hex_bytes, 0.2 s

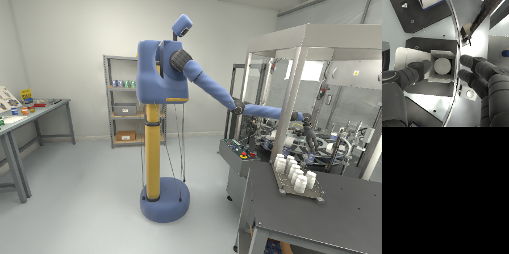R 1007 547 1260, 41 91 -6, -24 5 -97, 50, tips 0 -37 177, 15 35 178, -15 36 178. Base. Camera 614, 2 32 95, 100 -6 0

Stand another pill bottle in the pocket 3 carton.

83E81B75B7F38197F8AA7800800800800800800800800800800800800
